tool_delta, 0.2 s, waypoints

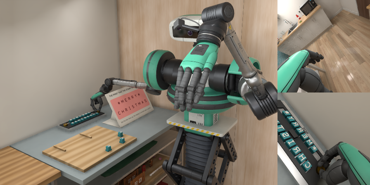R -301 684 1863, 0 100 0, -95 0 31, 5, tips 10 34 123, 23 50 124, 6 58 125, -10 40 59, -21 40 54. L 122 234 700, 0 100 0, 61 0 79, 96, tips 15 12 123, 21 -106 124, 4 -106 125, -13 -107 122, -28 -104 102. Base. Camera 728, -1 29 96, 100 3 0

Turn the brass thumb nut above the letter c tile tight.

R499498507501500535495t507518493i499494498m499488495r500501499l500500499 L501500500 B500500500
